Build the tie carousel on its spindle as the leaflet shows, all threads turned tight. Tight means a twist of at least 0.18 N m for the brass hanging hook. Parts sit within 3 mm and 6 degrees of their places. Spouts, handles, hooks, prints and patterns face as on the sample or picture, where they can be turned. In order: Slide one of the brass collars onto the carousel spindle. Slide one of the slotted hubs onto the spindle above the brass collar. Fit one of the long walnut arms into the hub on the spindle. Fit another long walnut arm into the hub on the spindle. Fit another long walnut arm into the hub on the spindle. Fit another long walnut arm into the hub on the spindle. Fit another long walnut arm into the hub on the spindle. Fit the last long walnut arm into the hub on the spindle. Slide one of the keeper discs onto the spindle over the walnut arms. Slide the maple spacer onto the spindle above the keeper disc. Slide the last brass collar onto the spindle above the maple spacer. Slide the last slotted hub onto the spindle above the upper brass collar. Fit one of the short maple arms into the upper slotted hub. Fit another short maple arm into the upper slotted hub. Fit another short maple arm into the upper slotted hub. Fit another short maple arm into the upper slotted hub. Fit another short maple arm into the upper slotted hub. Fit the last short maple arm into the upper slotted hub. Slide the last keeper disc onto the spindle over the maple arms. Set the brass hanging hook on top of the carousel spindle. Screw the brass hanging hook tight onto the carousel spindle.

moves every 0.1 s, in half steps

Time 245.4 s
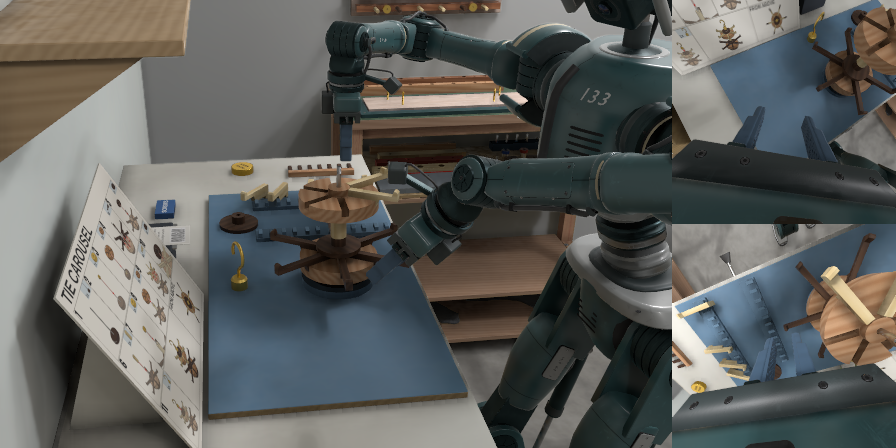C526 R504640602499600499498499400023e544599665 L516643501448578534557503582052e591577427

R485522546499538498500
R485524546500538500500
R485524546500538500500
R485522546500538500500
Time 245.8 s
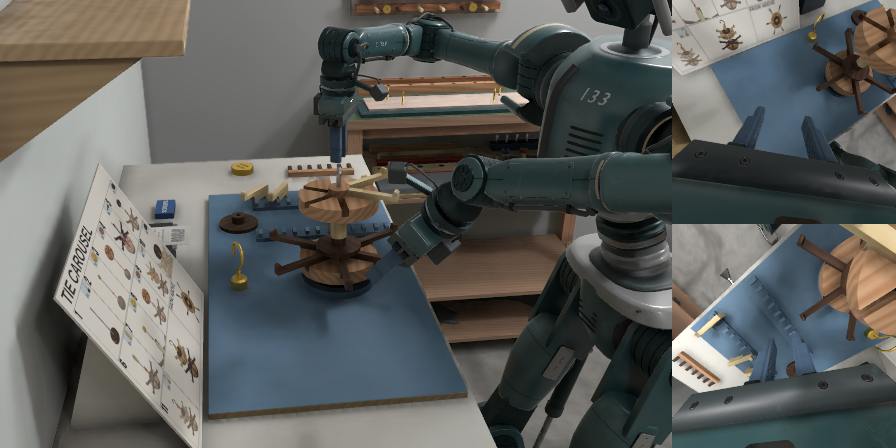C526 R501644610500600498473498404023e549600669 L516643501448578534557503582052e591577427

R485522546500538500500
R485524546500538500500
R487524545500538500500
R486524543500538500500
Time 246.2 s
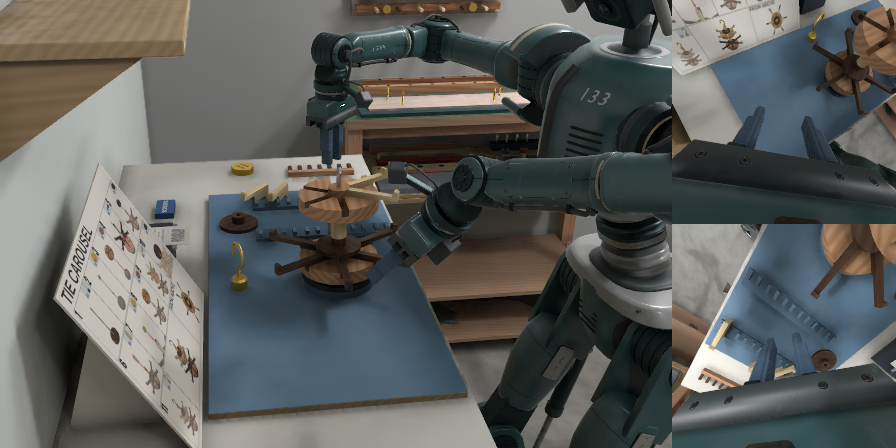C526 R498649621500600498444498417023e554602673 L516643501448578534557503582052e591577427

R485524544500538500500
R485526546499538498500
R485524546499538498500
R487524545500536500500
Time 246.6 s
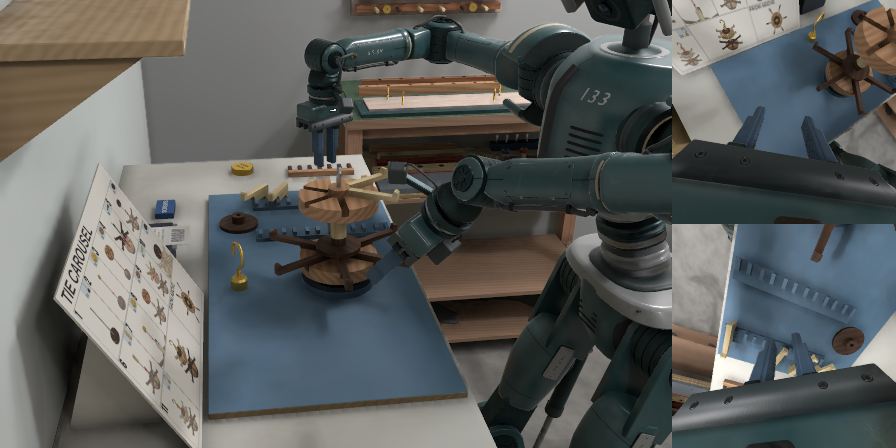C526 R494655631500600497423498436023e557602674 L516643501448578534557503582052e591577427

R487524545502536499500
R485524546500538500500
R485524544500538500500
R485524546500538500500
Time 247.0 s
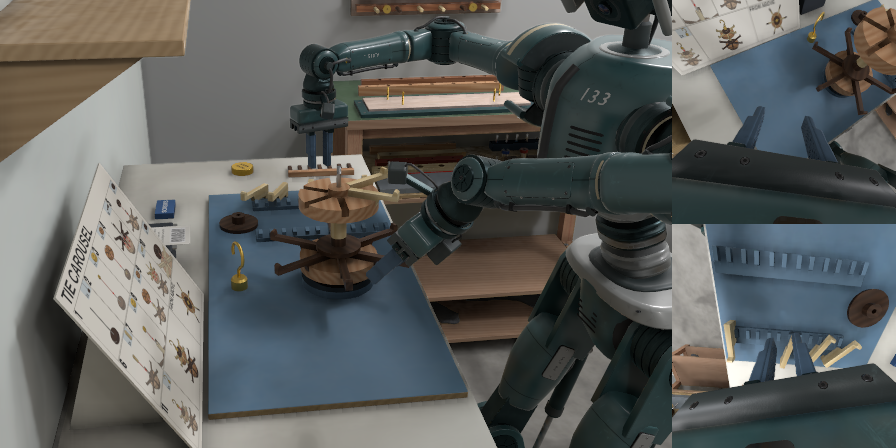C526 R491660641500600497408499460023e559603675 L516643501448578534557503582052e591577427

R485524546500538500500
R485524546500538500500
R485524544500538500500
R485526544500538500500
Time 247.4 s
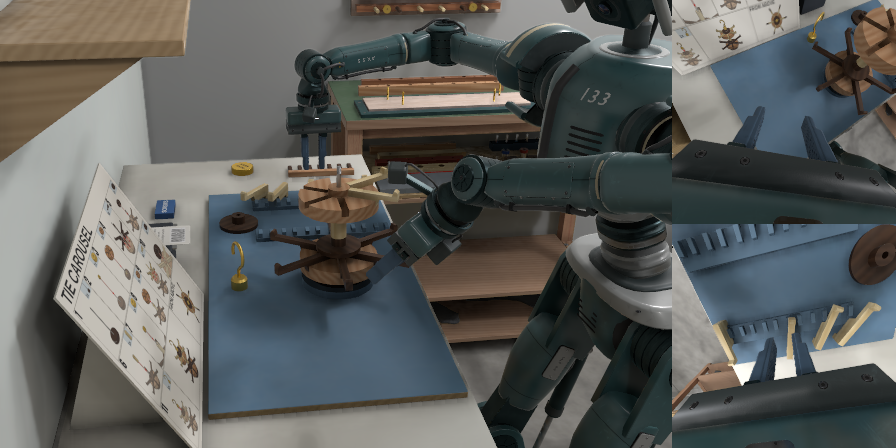C526 R488665651499600497401499487023e559604676 L516643501448578534557503582052e591577427

R486530543500536500500
R489536533500528500500
R494540520500518500500
R497526508
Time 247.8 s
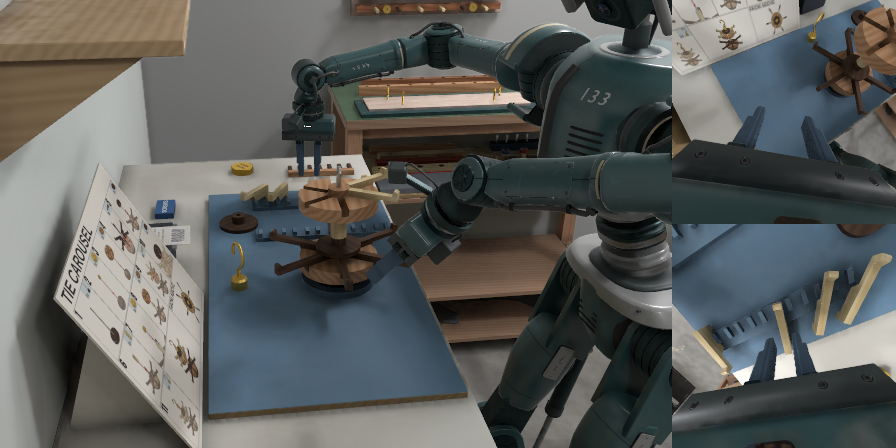C526 R485673658499600497400500508023e558605675 L516643501448578534557503582052e591577427

R499508503
R500500500
hold
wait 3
R503512501
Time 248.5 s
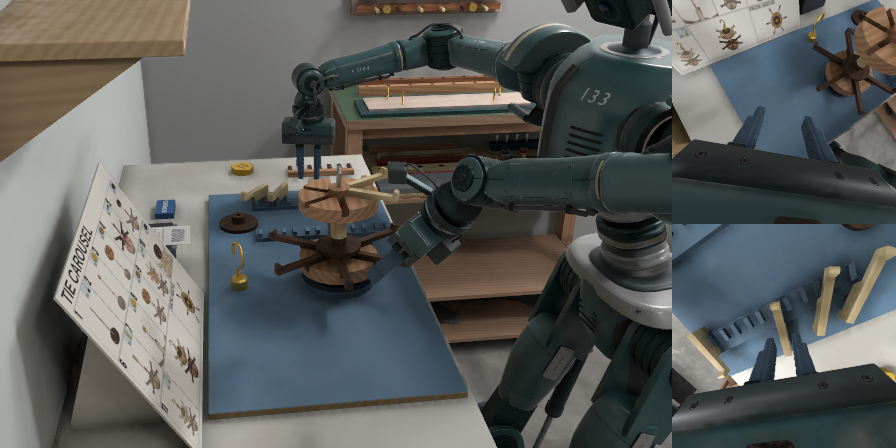C526 R485674658499600497400499509023e558606675 L516643501448578534557503582052e591577427

R503526501502502499500
R501534502
R500530500e497500497
R501518502e495496498
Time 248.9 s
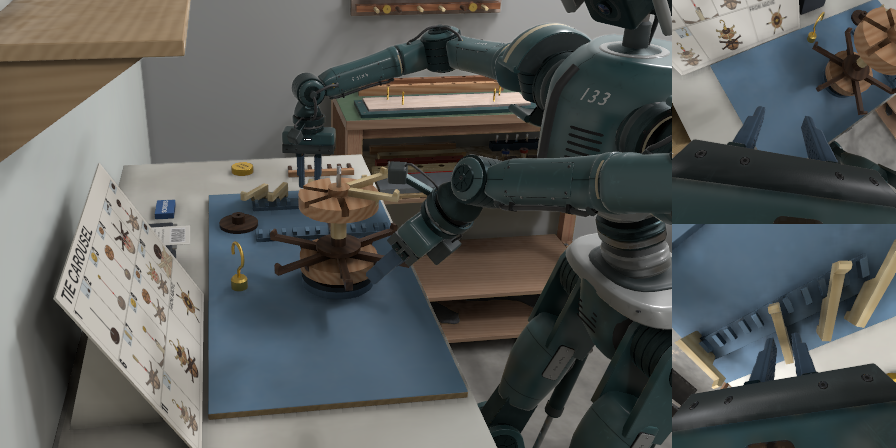C526 R486680658500600498400500510023e557607675 L516643501448578534557503582052e591577427

hold
hold
R499500498501500502477
hold
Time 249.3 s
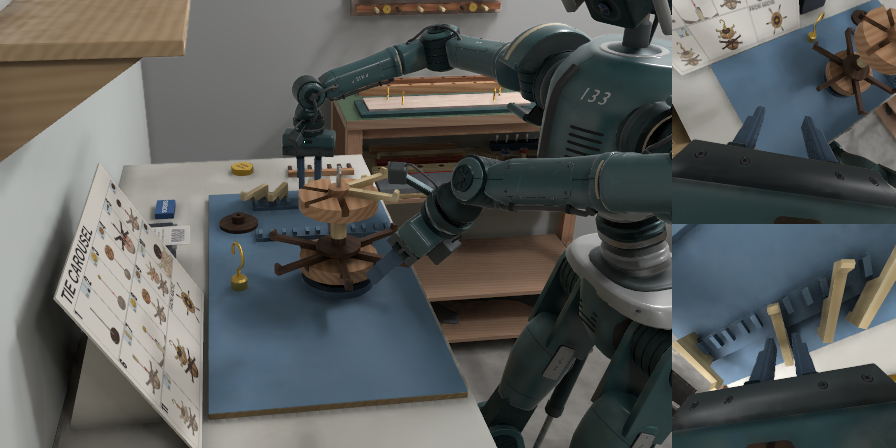C526 R486681658499600498400499510020e557606674 L516643501448578534557503582052e591577427

hold
hold
hold
hold
R500478500
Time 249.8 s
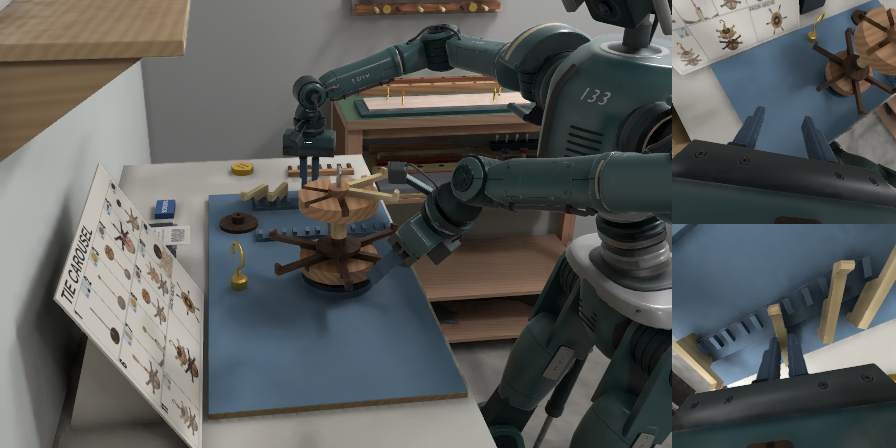C526 R486681658499600498400499510011e557606675 L516643501448578534557503582052e591577427

R501452497
R500428485500504500500
R500420465500508500500
R500428436500514500500
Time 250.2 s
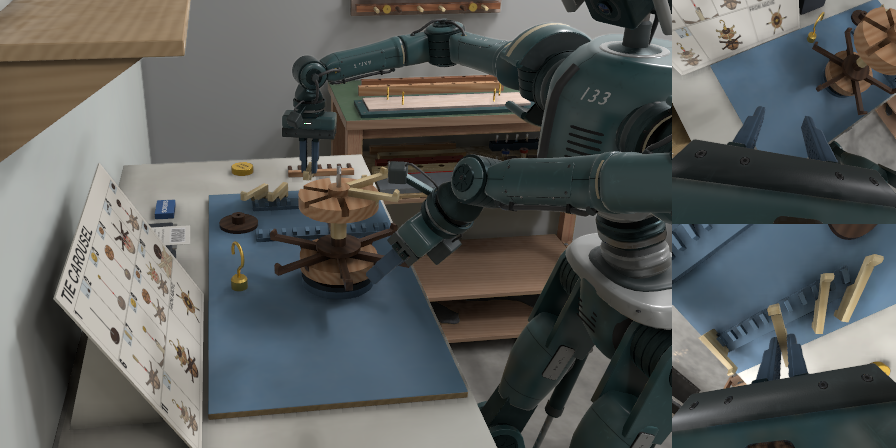C526 R486667655498600498401499513011e559604675 L516643501448578534557503582052e591577427

R501444412500520500500
R502454401499524498500
R501454399499524498500
R502456401500524500500
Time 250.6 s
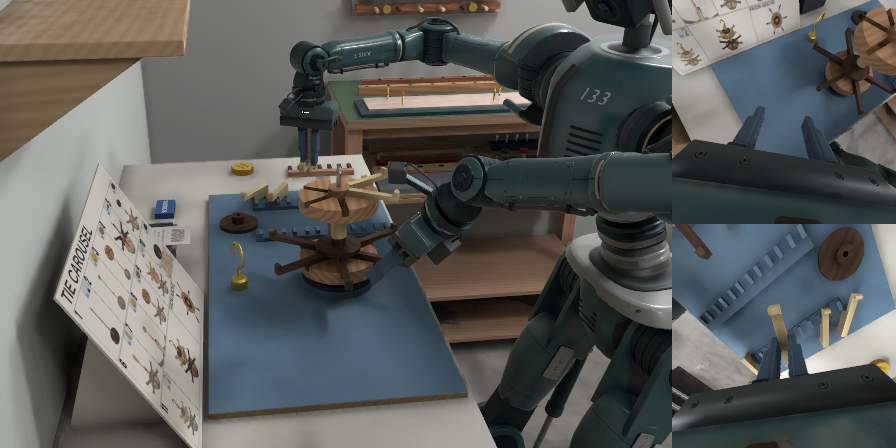C526 R486656635499600498404499528011e553603672 L516643501448578534557503582052e591577427

R502456401500524500500
R501454399500524500500e449486464
R502454401500524500500
R502454401500526500500
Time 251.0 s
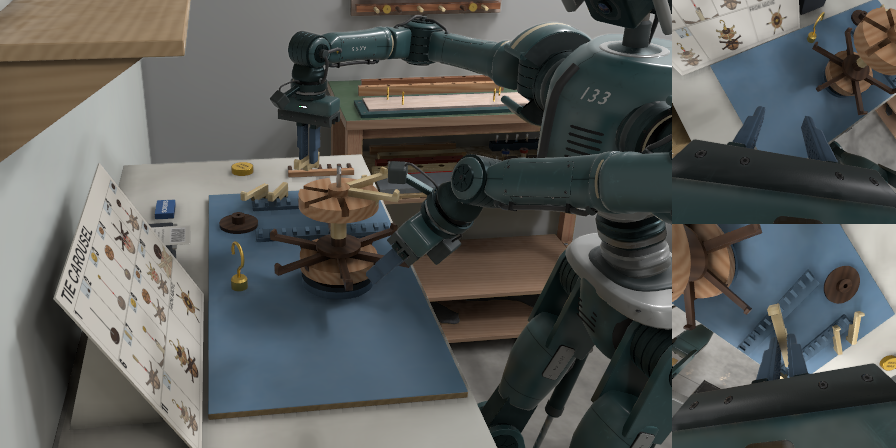C526 R487646614498600499411499545011e543601665 L516643501448578534557503582052e591577427

R502456401499526498500
R501456399499524498500
R501458399500524500500
R501462399500524500500
